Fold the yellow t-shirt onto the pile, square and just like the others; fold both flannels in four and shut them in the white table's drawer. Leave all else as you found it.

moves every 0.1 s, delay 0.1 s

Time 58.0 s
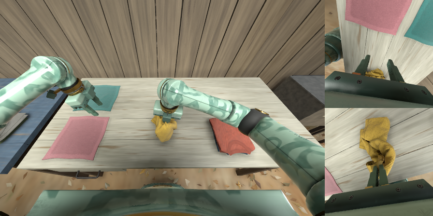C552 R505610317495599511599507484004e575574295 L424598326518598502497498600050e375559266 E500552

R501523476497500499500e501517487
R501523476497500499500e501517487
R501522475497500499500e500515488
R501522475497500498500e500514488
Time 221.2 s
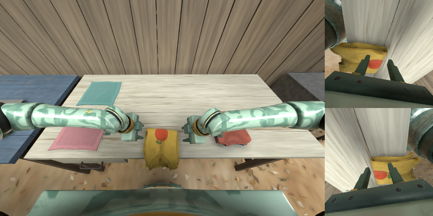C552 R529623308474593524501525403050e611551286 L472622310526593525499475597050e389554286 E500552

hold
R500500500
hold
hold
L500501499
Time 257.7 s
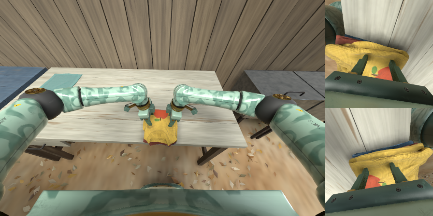C552 R512630331481598500495500400059e585561299 L483631333519598499505500600061e412556299 E500552

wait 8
R500503500 L500504499
R500507499 L500507499
R500506499 L500506500
hold
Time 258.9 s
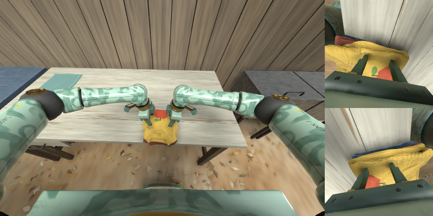C552 R512632331481598500495500400059e585562298 L483632333519598499505500600060e413557299 E500552

hold
hold
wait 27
R500501504500499500500 L500504503500499500500
R499501508 L499504507
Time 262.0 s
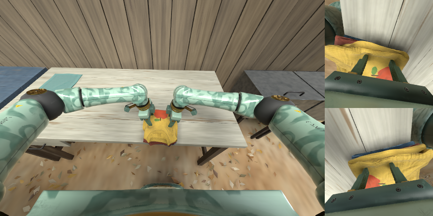C552 R512632332481598501496500400059e584562299 L483632334519598499504500600061e413557300 E500552

R498501510 L498503509500499500497
R498502511 L498503510500499500509
R499502511 L498503511
R499501511501499500500 L497503511
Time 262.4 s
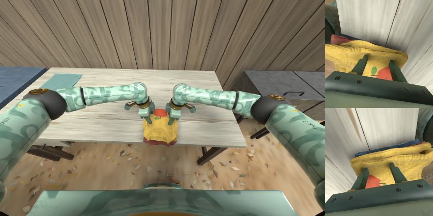C552 R511632336481598500496499400059e582562300 L482632337519598498503501600060e414557300 E500552

R499501511 L497502511
R499502511 L498502510
R499501508 L499502507501499501500
R500501504
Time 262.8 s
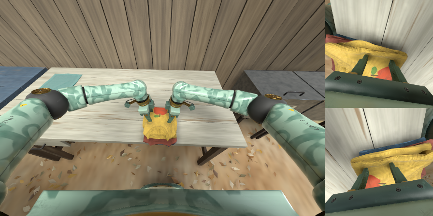C552 R511632339481598500497500400059e580562300 L482632340519598498503501600060e415557300 E500552

hold
hold
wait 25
R501501497 L500502497
R501501493 L500502494
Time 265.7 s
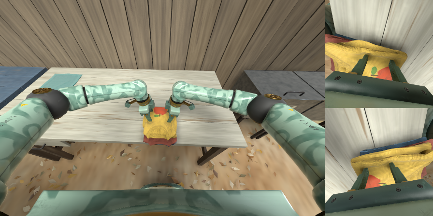C552 R511632339481598501497500400059e580562300 L482632340519598499503501600060e416557300 E500552

R502502491 L501502492500501499500
R502502490500501500500 L502502489
R502501489 L502502488500501500500
R502501488499501500500 L502502489
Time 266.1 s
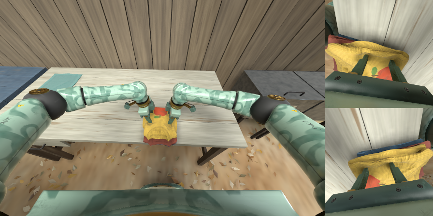C552 R512632335481598501496501400059e583562299 L482632337519598499504500600059e414557300 E500552

R502502489 L502502490
R502502490 L501502490
R501501492 L501502492
hold
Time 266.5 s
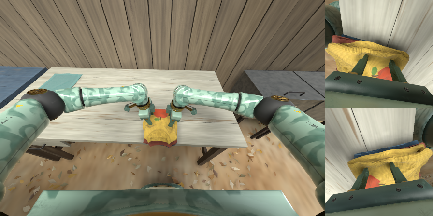C552 R512632332481598501496501400059e585562298 L483632334519598499504500600059e413557299 E500552

hold
hold
hold
R500494499 L500495498
R500486499 L500488498
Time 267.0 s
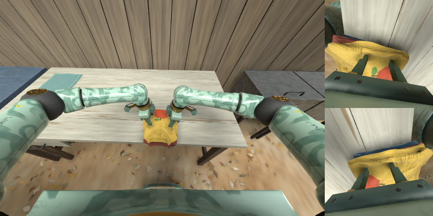C552 R512632331481598501496500400059e585562298 L483632334519598499504500600060e413556299 E500552

R500483499 L500484499
R500484499 L500483500e497487502
R500487498500501500500 L498484499
R500489497499503499500 L496485499
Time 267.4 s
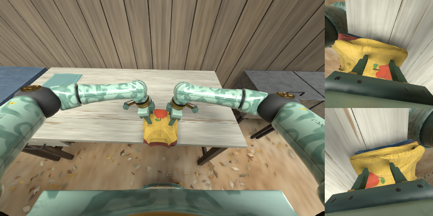C552 R512625331481598501495500400059e586558299 L483625333519598499504500600060e411552300 E500552

R498491492499506499500 L493485497500498501500
R496491488499508499500 L490484496501496501497
R496492485499510499500 L486485495501495502500
R495493482498513498500 L483485495501495502500
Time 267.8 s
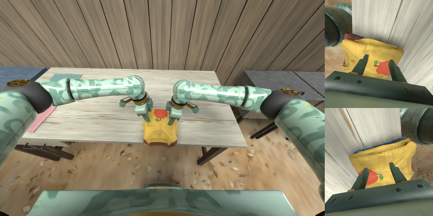C552 R511621328482598502486499401059e587556300 L479619332518598501500499600057e406547299 E500552

R494493480498515498500 L481486493500494502500
R493493478498516498500 L479485493500493503496
R494494476498517498500 L477486492501493503500
R494495476499518498500 L476487492501492503500
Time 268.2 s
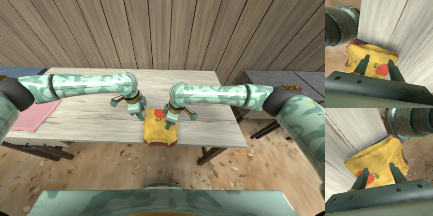C552 R508619319485599503464498407059e585553301 L471612330514599503491498600053e399542296 E500552

R493496477499519498500 L476488492501492502500
R493496477498519498500 L477489492501492502500
R493497478499518498500 L477490492501491502500
R494498480499517499500 L477491493501491502497
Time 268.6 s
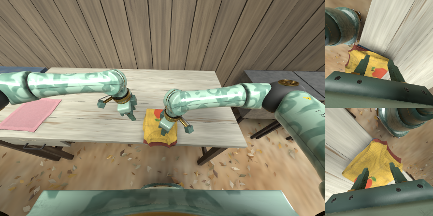C552 R506617310489599506442498418059e583551303 L462608326511599506480496598053e392539292 E500552

R494499483499516499500 L479492493501492502500
R494499485500515499500 L480493493501492502500
R494501485500514499500 L479494493501491501500
R494502485500515499500 L477494493501490501500
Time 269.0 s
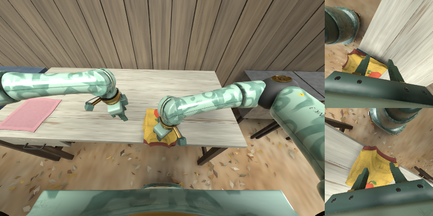C552 R503616303492599508425499434059e578549304 L452605323507599509468494595050e386536286 E500552

R493503485500515498500 L476494493502489501500
R493505486501515498500 L475495492502488500500
R494507487501515499500 L475495491502488500500
R494507487501514499500 L476495492502488500500
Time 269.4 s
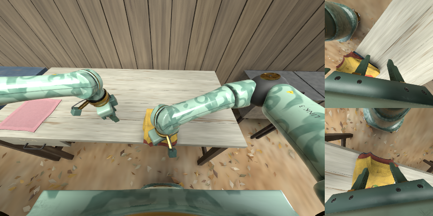C552 R500618296496599510411502455059e569548306 L441602320504599513451491587050e376534276 E500552

R494508488501514499500 L478496493502489500500
R495510489501514500500 L480497493501489500500
R495511491501513500500 L483497494501491500500
R496511493502512500500 L486497496501493500500
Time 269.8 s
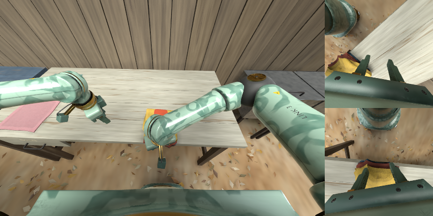C552 R498622292499599512404503473059e564549306 L433601317502599516439489578050e372533269 E500552

R497512495502512501500 L490498497501495500500
R499515496502511501500 L494499498501497500500
R500520499503510502500
R500526501503509502500
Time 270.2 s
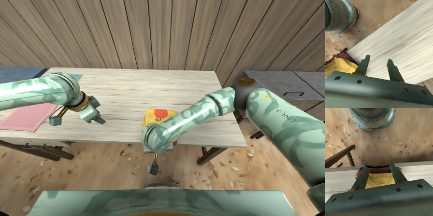C552 R496628290501599515401503490059e560553306 L428600316501598518433488573050e370533265 E500552

R500532501503509502500 L500499499
R500534501503508501500
R500522501
R500508500501501501500 L500500500
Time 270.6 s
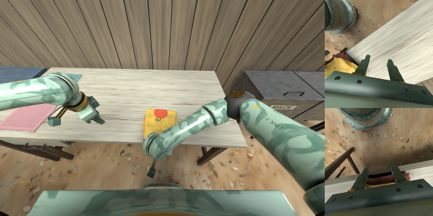C552 R496642290502598520400501504059e559564302 L428600316501598518433488573050e369533264 E500552

hold
hold
R500499505498500500500
R500500510495500500500
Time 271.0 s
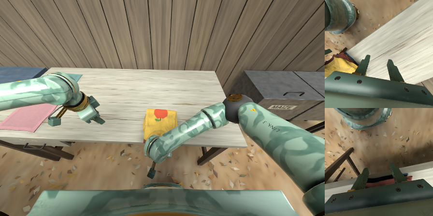C552 R496643291501598520400500504059e560564302 L428600316501598518433488573050e369533265 E500552

R500500512493500500500
R500499511494500500500
R500499511496500500500
R500500511497499500500
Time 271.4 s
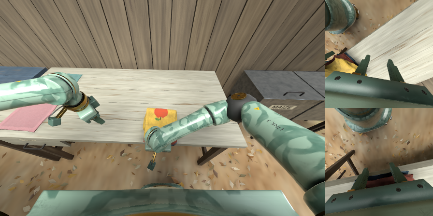C552 R496643296501599511400500504059e562563302 L428600316501598518433488573050e369533265 E500552

R500500511497499500500
R500499511
R500499511
R500500511499499500500
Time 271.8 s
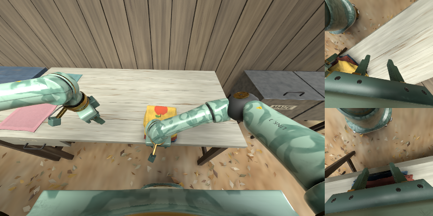C552 R496643300501600508400501504059e563562302 L428600316501598518433488573050e369533265 E500552

R499500511
R499500510
R499500511
R499500510500499500500
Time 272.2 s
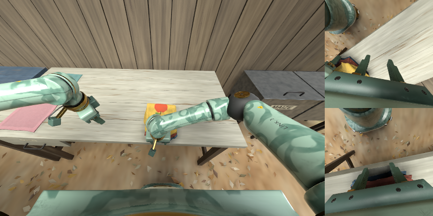C552 R496643305501600507400501503059e562562303 L428600316501598518433488573050e369533265 E500552

R499499510499499500500
R499499510
R499500510500499501500
R499500510
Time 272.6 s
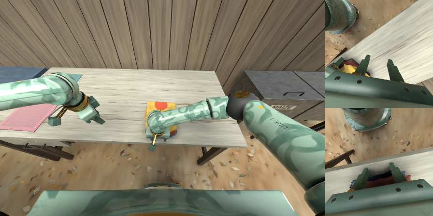C552 R495643309501600505400501502059e562562303 L428600316501598518433488573050e369533265 E500552

R499500509500499500500
R498500508
R499500505
hold
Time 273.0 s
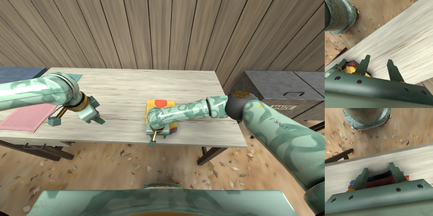C552 R495643313500600505400500501059e561562303 L428600316501598518433488573050e369533265 E500552

hold
hold
R500497492
R500495485
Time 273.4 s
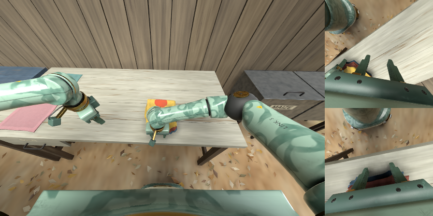C552 R495643312500600505400500500059e562562303 L428600316501598518433488573050e369533264 E500552

R500492484
R501488487500499500497
R506481491500497499500
R512474493501493499493
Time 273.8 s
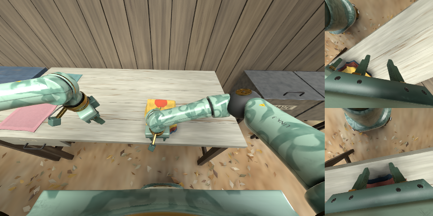C552 R496637307500600506400501498056e563558304 L428600316501598518433488573050e369533264 E500552

R521466494501489499500
R530462494501485499495
R534463496502483499500
R535468497502483498500
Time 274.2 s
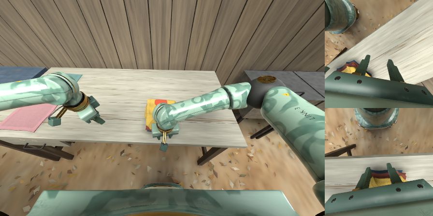C552 R505624304500600508402501482044e572550305 L428600316501598518433488573050e369533264 E500552

R535474499501484498500
R535479500501485498500
R536482502501485498500
R537483504501485498497
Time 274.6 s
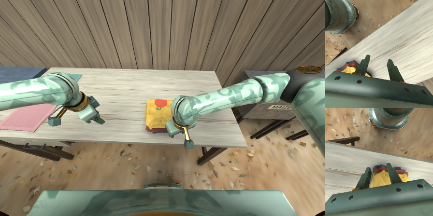C552 R522612304500599511410504457044e591539301 L428600316501598518433488573050e369533264 E500552

R538484505501485498500
R539485507501485497500
R541487508501485497500
R542489510501485498500
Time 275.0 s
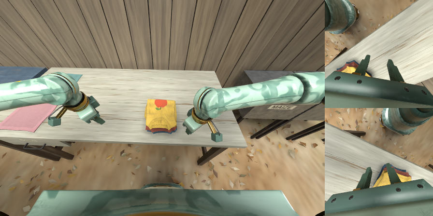C552 R539606307500599512422508438041e608535292 L428600316501598518433488573050e369533264 E500552

R544491511502484498500
R545492512502484497500
R547494514501484497500
R544496515501485497500
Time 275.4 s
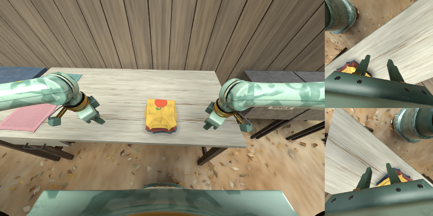C552 R558603312500599514439511421041e623534277 L428600316501598518433488573050e369533265 E500552

R528498509501490498500
R510499503
hold
R499500500
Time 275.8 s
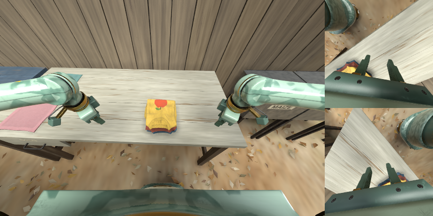C552 R565602315501599514446512416041e626535272 L428600316501598518433488573050e369533265 E500552

hold
hold
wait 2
R500500499
hold
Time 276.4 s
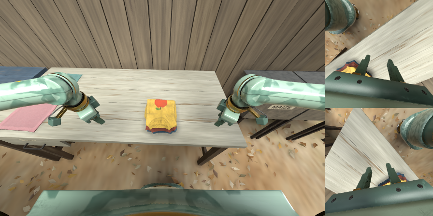C552 R565602314501599514446513417041e626535272 L428600316501598518433488573050e369533265 E500552

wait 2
B500501500
B500504500
B501508500
B502513499
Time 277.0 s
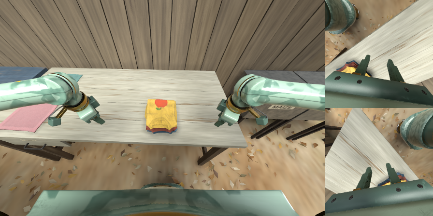C552 R565602314501599514446512417041e626535272 L427600316501598518433487573050e369533265 E500552

B502517499
B502521499
B503525500
B504530499
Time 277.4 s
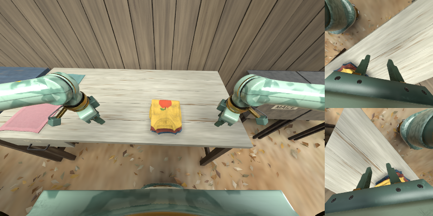C552 R565602314501599514446512417041e627535272 L427600316501598518433487573050e370533264 E500552

B504534499
B504537499
B504540499
B505544498
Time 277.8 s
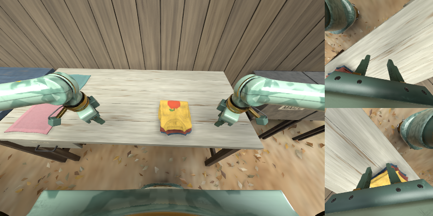C552 R565602314501599514446513417041e629535272 L428600316501598518433488573050e371533264 E500552

B506548498
B506551499
B506553499
B506556498
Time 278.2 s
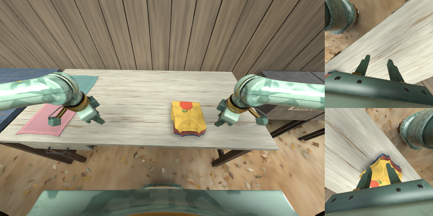C552 R565602314501599514446513417041e629535271 L428600316501598518433488573050e372533264 E500552

B507559498
B507561498
B508563498
B508564498
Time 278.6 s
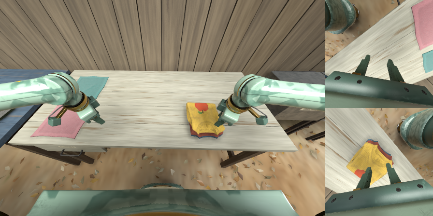C552 R565602314501599514446513417041e630535272 L428600316501598518433488573050e373533264 E500552

B507565498
B507566498
B508567498
B508567498
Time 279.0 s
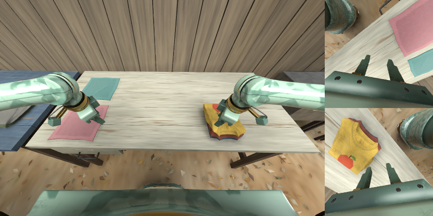C552 R565602315501599514446513417041e626535272 L428600316501598518433488573050e369533265 E500552

B508568498
B508568497
B508567498
B508566498
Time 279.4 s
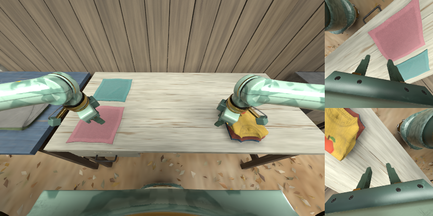C552 R565602314501599514446513417041e630535272 L428600316501598518433488573050e373533264 E500552

B507565498
B507564498
B507563498
B507561498
